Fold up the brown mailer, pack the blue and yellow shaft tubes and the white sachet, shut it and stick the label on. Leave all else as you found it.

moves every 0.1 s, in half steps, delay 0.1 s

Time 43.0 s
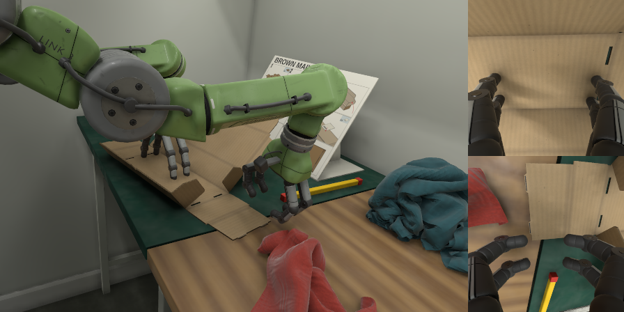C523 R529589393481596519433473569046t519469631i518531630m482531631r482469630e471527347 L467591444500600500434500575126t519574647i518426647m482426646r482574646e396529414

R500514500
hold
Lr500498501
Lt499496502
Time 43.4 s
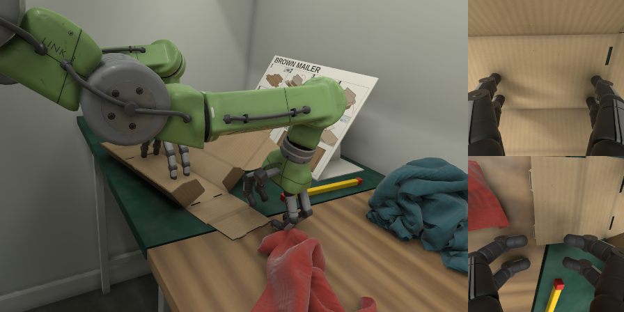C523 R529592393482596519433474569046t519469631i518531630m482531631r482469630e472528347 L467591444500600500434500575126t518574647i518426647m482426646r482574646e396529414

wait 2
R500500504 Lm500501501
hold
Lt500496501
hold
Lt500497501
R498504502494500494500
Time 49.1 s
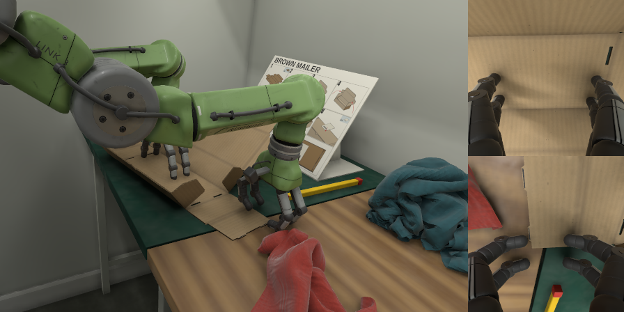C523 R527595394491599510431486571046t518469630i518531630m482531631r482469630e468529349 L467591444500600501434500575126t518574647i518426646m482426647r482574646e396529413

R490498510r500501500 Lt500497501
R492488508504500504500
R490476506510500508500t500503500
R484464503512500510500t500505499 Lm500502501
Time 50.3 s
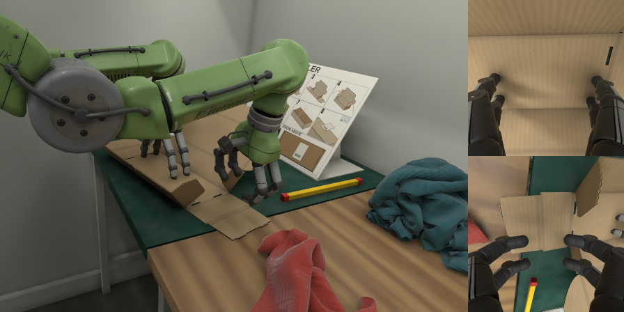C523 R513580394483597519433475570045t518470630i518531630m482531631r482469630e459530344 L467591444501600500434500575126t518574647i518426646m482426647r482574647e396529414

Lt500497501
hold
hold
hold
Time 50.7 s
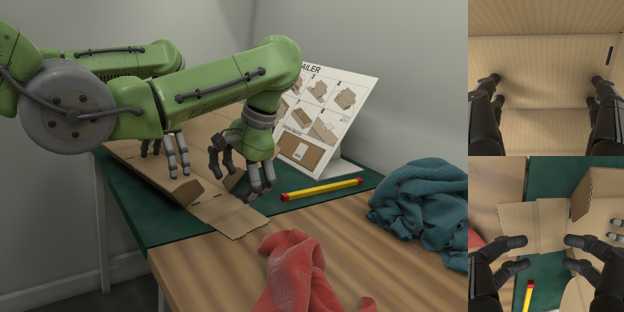C523 R511579394483597519433474570046t518469631i518531630m482531631r482469630e457530343 L467591444501600500434500575126t518574646i518426646m482426647r482574647e396529413

R540508505496500498500
R576518509494500496500 Li500505502
R580530507492500492500 Lm500503500
R560542498490500490500 Li500505503
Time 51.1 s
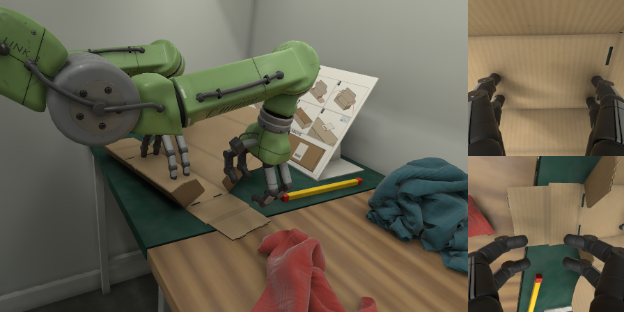C523 R521582395484597516433478570046t518469631i518531630m482531631r482469630e463528346 L467591444501600501434500575126t518574646i518426646m482426647r482574647e396529413

R536548491490500490500
R518548491494500492500
R504542496496500494500 Lm500502501
R500532502 Lt500496501
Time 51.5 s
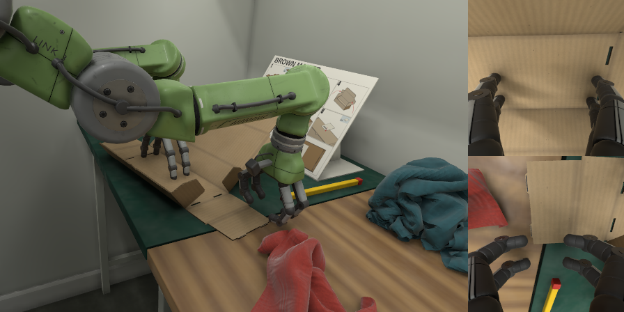C523 R528592393489599511431485571046t518469631i518531630m482531631r482469630e468528348 L467591444501600500434500575126t519574646i518426647m482426646r482574647e396529414

R494518506
R490508510 Lm500502502
R488502512 Lt499496502
R488500512 Li500506502
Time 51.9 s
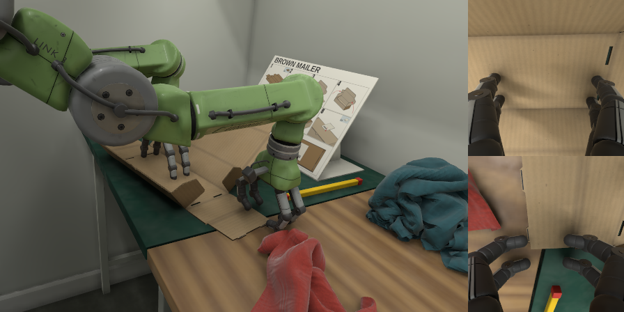C523 R527595394491599510431487571046t518469631i518531630m482531631r482469630e467529349 L467591444501600500434500575126t519574646i518426647m482426646r482574647e396529414

R490492508504500504500t500501500
R492484506508500506500
R492474508510500508500t500505499 Li500505501r500495501
R490466510510500510500t500506498
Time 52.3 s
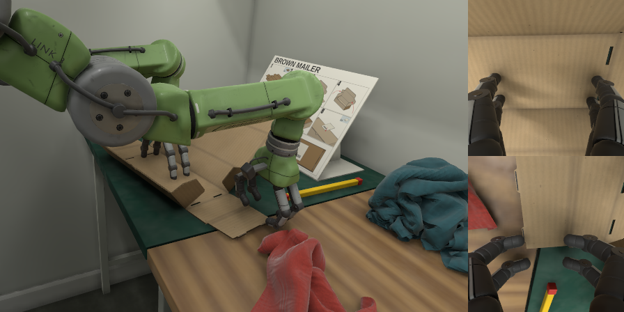C523 R526592395489598513431483571051t518464632i518531630m482531631r482469630e467529348 L467591444501600500434500575126t518575646i518426647m482426647r482574647e396529414

R488464512510502510500t500508498
R486468513508502508500t500509497
R488482514504500506500t500510497 Lm500502500
Rt500510497
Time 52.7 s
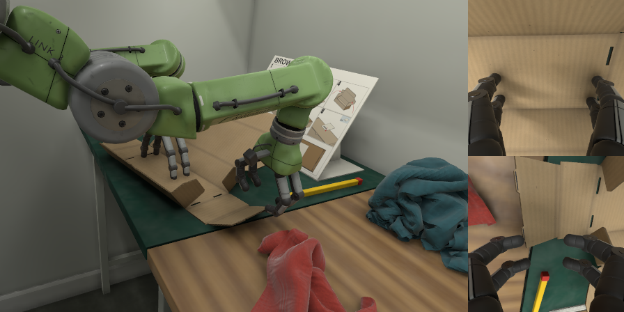C523 R525585397484597518433475570050t518465631i518531630m482531631r482469630e468527348 L467591444501600500434500575126t518575646i518426646m482426647r482574646e396530413

R492502508t500510498 Lt500495502
Li500505502r500496502
Rt500509499
hold
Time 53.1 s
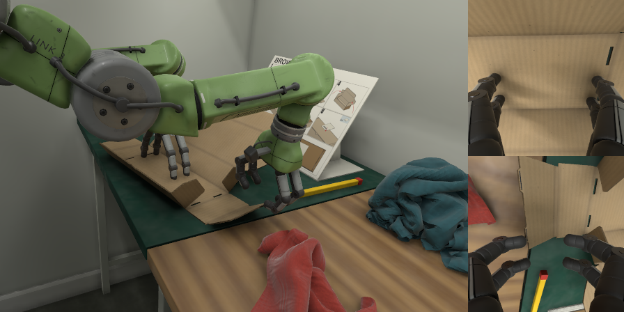C523 R525585397483597518433475569047t518468629i518531630m482531631r482469630e468527348 L467591444501600500434500575126t518575646i518426646m482426646r482574646e396529414

Rt500508500
Lm500501501
hold
Rt501507501 Li500504503r500495502
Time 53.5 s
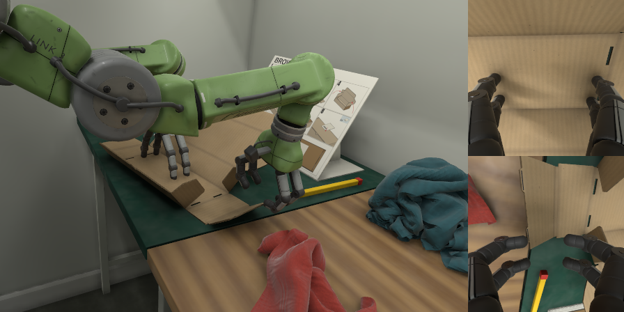C523 R525584397483597518432475569045t518470629i518531630m482531631r482469630e468527348 L467591444501600500434500575126t518575646i518426646m482426646r482574646e396529414

hold
R488502512t500507501 Lt500495502r500496502
R479492517t500507501 Li500505502
R473484523t500507501
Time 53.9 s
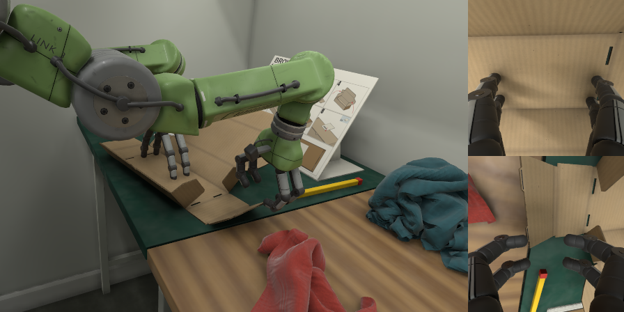C523 R524583397483597518432475569045t519470630i518531630m482531631r482469630e468527348 L467591444501600500434500575126t518574647i518426647m482426647r482574647e396529414

R471482529
R469486529t500504502
R471490527t500501503
R477494521t500498503
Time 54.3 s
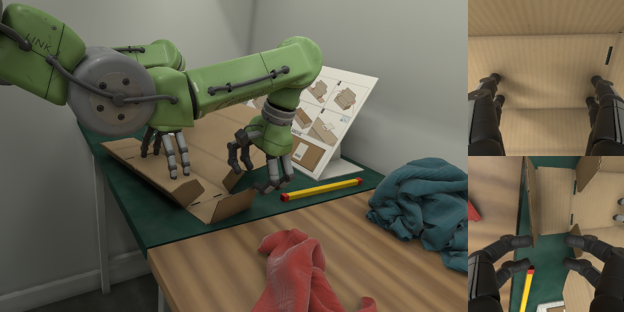C523 R519579402483597518432475569039t519476630i518531630m482531631r482469630e466526350 L467591444500600500434500575126t518574647i518426647m482426647r482573647e396529414

R486498513t499496502
Rt499495502 Li500506502
Rt499495501 Li500506501
Rt500495501 Lr500497501
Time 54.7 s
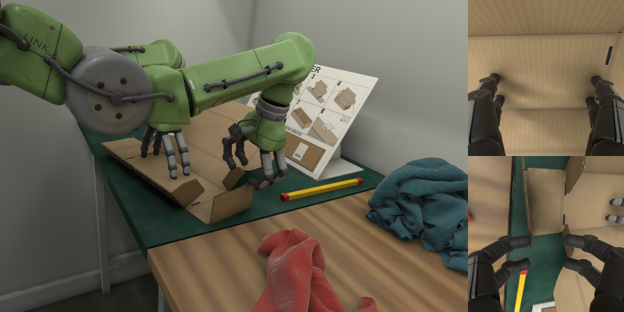C523 R517578404483597518433475570042t518473631i518531630m482531631r482469630e465526350 L467591444500600500434500575126t518574647i518425647m482426647r482573647e396529414

Rt500495501 Lt500496501
Lm500502501
hold
Lt500496502
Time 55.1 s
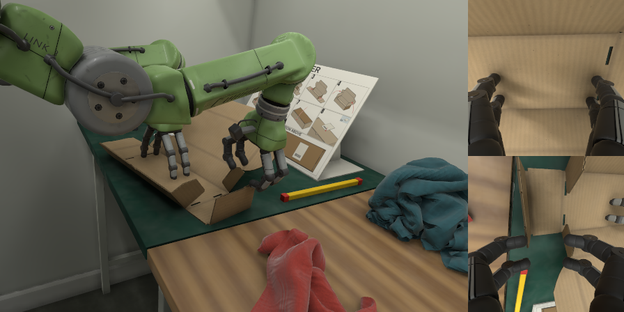C523 R517578404482597518433475570046t518469631i518531630m482531631r482469630e465526350 L467591444501600501434500575126t518574646i518426646m482426647r482574647e396529413

R498502500 Lr500497501
R510498488 Li500506503
R525496475t501499501
R537508463t501501500
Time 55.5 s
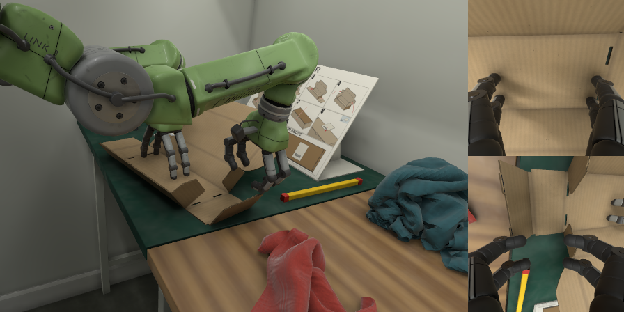C523 R519577402482597518433474570047t518467632i518531630m482531631r482469630e465526350 L467591444501600501434500575126t519574647i518426646m482426647r482574647e396530413

R544530456t500501499 Lr500498501
R535550463 Lm500503500
R521556479t500501499
R498552490
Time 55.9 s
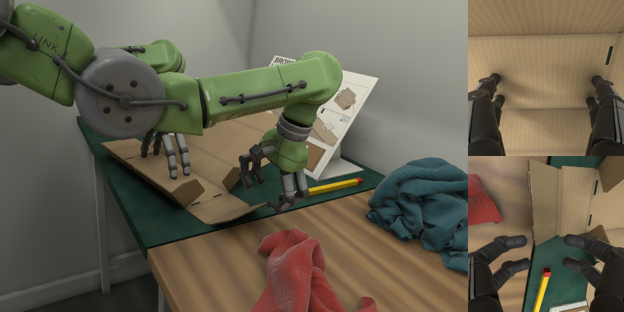C523 R527585394481596519433474569046t518468631i518531630m482531631r482469630e470526347 L467591444500600500434500575126t519574647i518426647m482426646r482574647e396529414

R480540491 Lm500502501
R464524491
R456510490
R466502493
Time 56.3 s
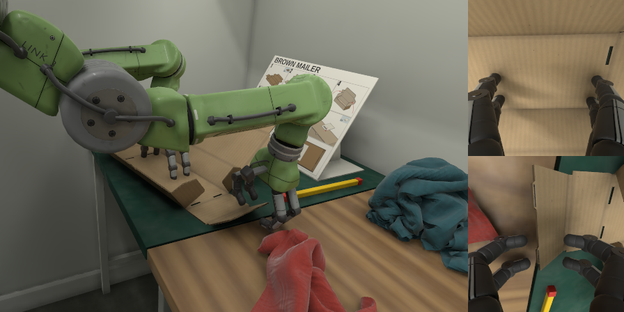C523 R522592392482597519433474569046t519469631i518531630m482531631r482469630e466530345 L467591444500600500434500575126t519574647i518426647m482426646r482574647e396529414

Lt499496501
hold
hold
R476500497
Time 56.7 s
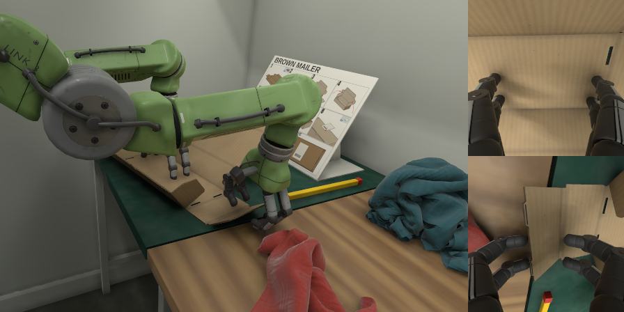C523 R519592391482597519433474569046t519469631i518531630m482531631r482469630e462531344 L467591444500600500434500575126t518574646i518426647m482426646r482574647e396529414

R454494494
R452476506502500502500 Lm500502502
R463456521504500504500
R469448529504500504500
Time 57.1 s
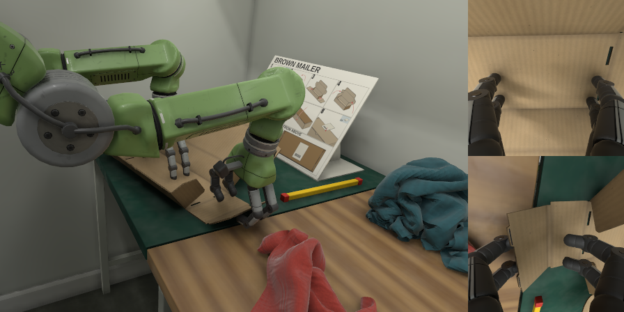C523 R511588392482596520433473569046t519469631i518531630m482531631r482469630e457533341 L467591444501600500434500575126t518574646i518426647m482426647r482574647e396529414

R469446533502500504500
R469448537 Lt500496502
R465454539
R460460543 Lt500495502m500502500
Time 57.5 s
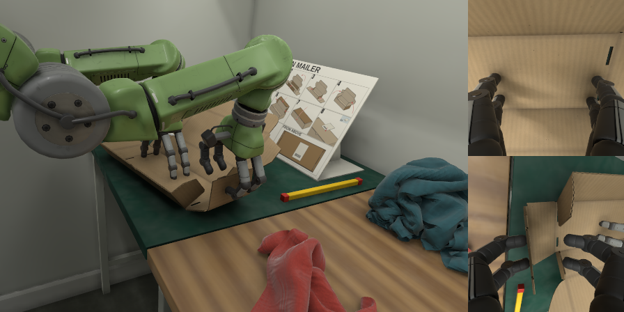C523 R505577398481596521434471569046t519469631i518531630m482531631r482469631e455531343 L467591444501600500434500575126t518575646i518426647m482426647r482574647e396530413

R456466544t499501500
R454474548 Li500505502
R452480550
R452488552502500502500
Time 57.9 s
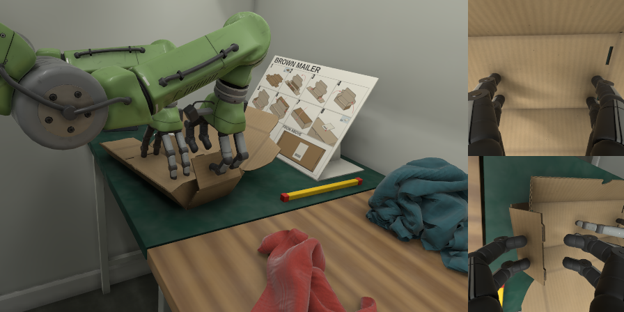C523 R496571408480596521434471569046t518469631i518531630m482531631r482469630e452530345 L467591444501600500434500575126t518574646i518426647m482426646r482574647e396529414

R452496550
R454512546504500504500
R458528543504500504500
R469540535506500504500
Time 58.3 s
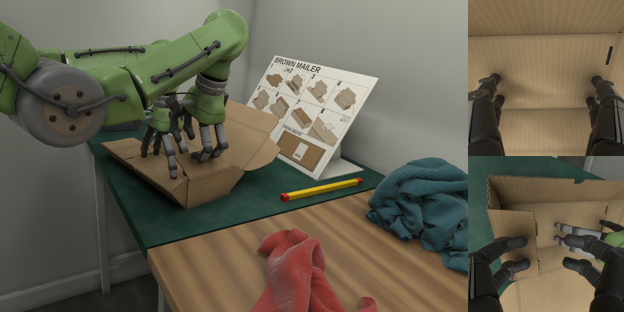C523 R486571418479595522434469569046t518469631i518531630m482531631r482469630e450531348 L467591444500600500434500575126t518574647i518426647m482426646r482574647e396529414

R479542521r500500501
R492516504500500502500t501501502r500499502
R504484490496500500500t501501504 L490518498t500495502
R519458477494500498500t501501504r500499503 L484480497498498502500
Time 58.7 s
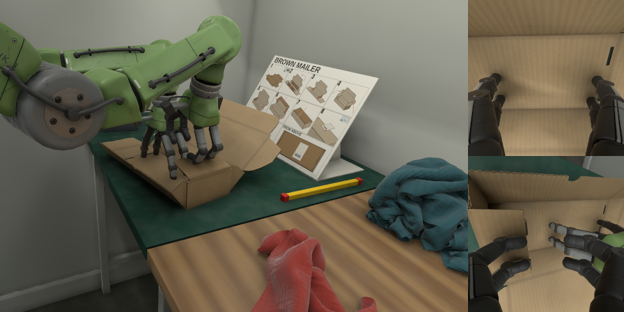C523 R484573420480595522434470569045t518470629i518531630m482531631r482469629e449532350 L467591444501600500434500575126t518575646i518426647m482427647r482575646e396529414

R533440463496500496500 L474436497t500495502r500497501
R538434453496500496500t499500500 L476396499500496498500t500499500i500501500m500501500r500499500
R536440453494500492500 L472388501500500498500t500503499i500497499m500499500r500501500
R509468480491500482500r500501500 L457406520498518494500t500504498i500496498r500502499
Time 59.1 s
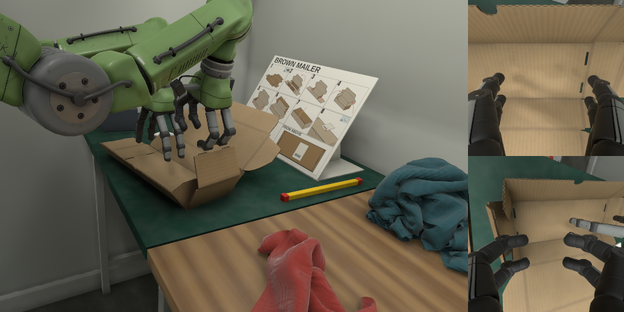C523 R491561413483597519433474570045t519470631i518531630m482531631r482468631e451528349 L463577444501600499433501574124t518570648i518430648m482428647r482571647e393527413

R478500513489502472500t500499499r500501499 L442432546494540490500
R459524533489502466500 L434462564490554488500i500498499
R457542534489502468500 L433482570491560484500r500501500
R469564527493502478500 L436496566493560482500
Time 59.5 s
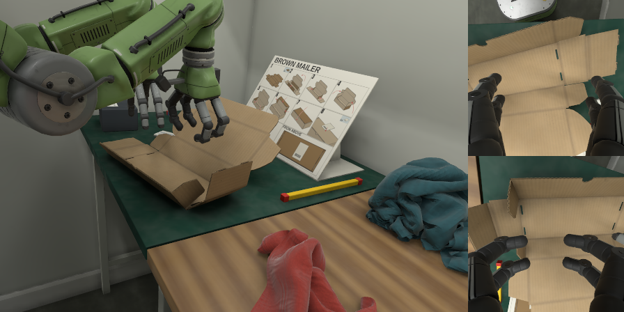C523 R487562416503599512430493572046t518469630i518531630m482531631r482469631e446528349 L451565454508599494458509590126t518574646i518427647m482426647r482573647e386524414

R481580515498500490500 L442502556495560482500
R488588508 L454512542497560480500
R490588506 L465520533499560478500
R490586506e490512488 L473528523501558474500
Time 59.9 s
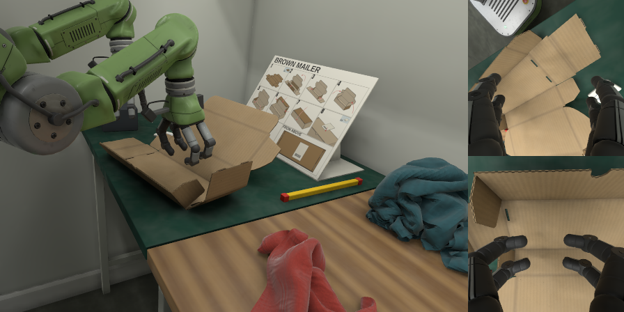C523 R483579419510599509430501572046t518469630i518531630m482531631r482469631e442535348 L440566465519597483503516599126t518574646i518426646m482426647r482574647e381527419

R492582506e492506492 L479536517503558472500
R494570504 L481540515503558472500
R496552500 L483538515501556472500
R500526498 L484538513501556470500
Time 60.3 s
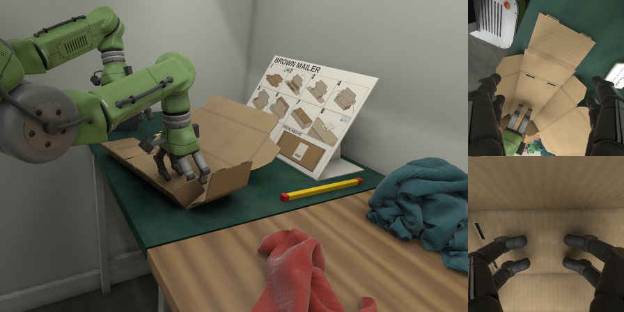C523 R482595421510599509430500572045t518469630i518530629m482531631r482469631e441537347 L436574469529592474547510588126t518574646i518426646m482426647r482574647e378532422

Rt500500502 L486538511503552472500
Ri500502504 L494524508503534482500
Rt500501503 L500508504
Rt500501504
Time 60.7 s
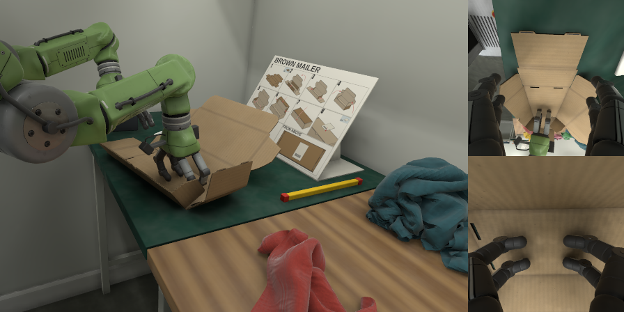C523 R482595422510599510430500572045t518469628i518530628m482531631r482469631e441537347 L434580471534587464572500569126t518574646i518426646m482426647r482574647e377534426

Ri500503505
Rt500501504i500503505
Rt500500504i500503505
Ri500503505 L502502500
Rt500500504 L504502500
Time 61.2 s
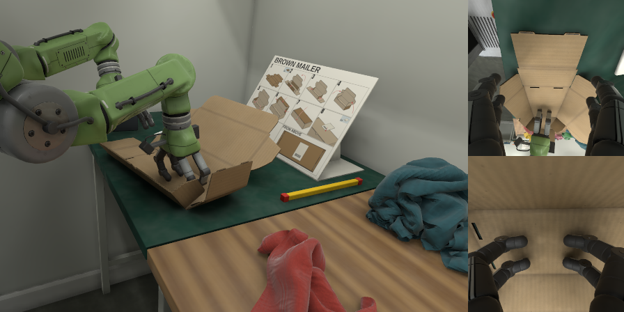C523 R482595421510599510430500572045t518469630i518530629m482531631r482469631e441537347 L434580471534587465572500569126t518574646i518426646m482426647r482574647e377535426

Ri500504505
hold
Rt500500504
Ri500505505
Lt500502499i500498499m500498499r500502499
Lt500509495i500491495m500491495r500509495
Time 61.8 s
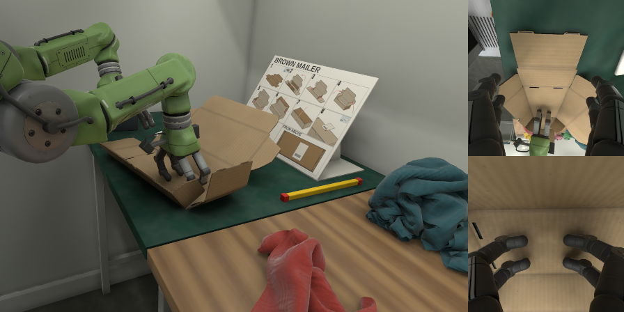C523 R482594421510599510430500572044t518470631i518530630m482531631r482469631e441537347 L434580471534587465572500569126t518574646i518426646m482426647r482574647e377535426

Rt500499504i500506505 Lt500519489i500481490m500481489r500519489
Lt500524483i500476484m500475484r500524484
Lt500519486i500479486m500479486r500521486
Lt500510490m500487490
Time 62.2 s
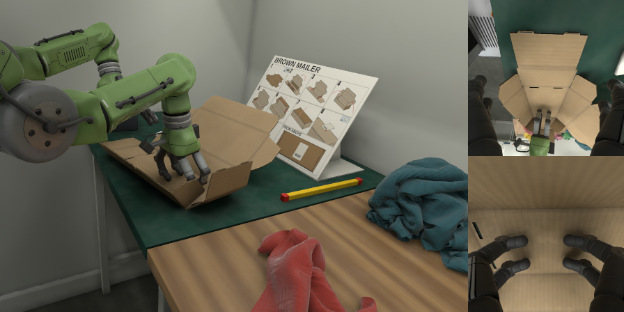C523 R482594421510599510430500572044t518470631i518530630m482531631r482469631e441537347 L434580471534587465572500569126t518595633i518407635m482406635r482593636e377535426

Lt500503496
Ri500507505
hold
Rt500498503 L504516500498500498500
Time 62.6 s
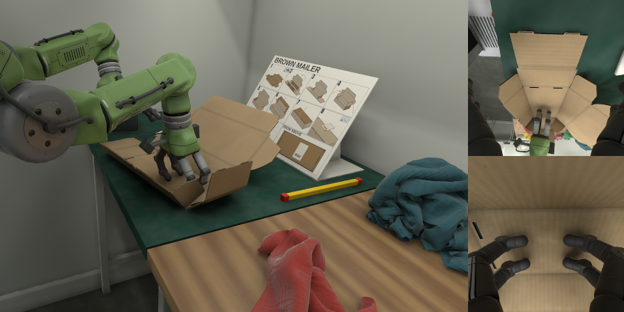C523 R482594421510599510430500572044t518470631i518530630m482531631r482469631e441537347 L434580471534587465572500569126t518600627i518398629m482398629r482603629e377535426

L506544500496500496500
Ri500508505 L508560498494500496500
R500524494500502498500 L512558494492500494500
L516540489492500492500
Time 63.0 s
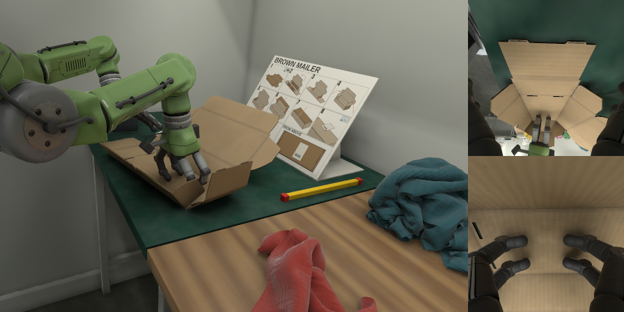C523 R482594421510599510430500572044t518469631i518530630m482531631r482469631e441537347 L436589470536585462572501569126t518600627i518398629m482398629r482603629e378536426

L519518481494500492500
Ri500509505 L521500477494500492500
Rt500498503 L519494475492500492500
L515496481492500494500r500498501
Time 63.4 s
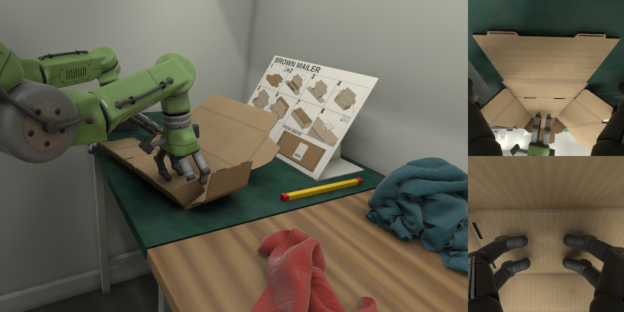C523 R482594421510599510430500572045t518469631i518530630m482531631r482469631e441537347 L439592467541581458572500569126t518600627i518398629m482398628r482604627e378537426

Ri500510505 L508500488r500496502
Lr500495504
Lr500496503
Ri500511505
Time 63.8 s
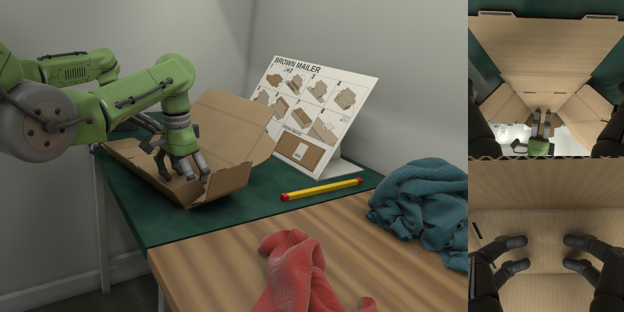C523 R482594421510599510430500572045t518469631i518530630m482531631r482469631e441537347 L441590465544578456572499570126t518600627i518398629m482398628r482603628e377538425

Lt500494506i500506504r500499501
Rt500497503 L502502496496502500500t500488510i500513507
Ri500512505 L500498496494502498500t500488510i500512507
Ri500512506 L500496496494502498500t500494505i500510506
L500498496496502498500t500497503i500504503
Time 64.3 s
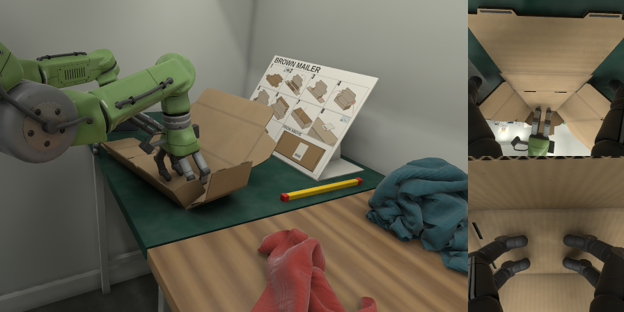C523 R482594421510599510430500572045t518469630i518530630m482531631r482469631e441537347 L441590465545577454572499570126t518590636i518408635m482398628r482604627e377538426

Lt500498501i500504503m500504504r500494505
Lt500496502i500506503m500507506r500491507
Ri500513506 L502500500t500495502i500508504m500510507r500489508
Lt500496502
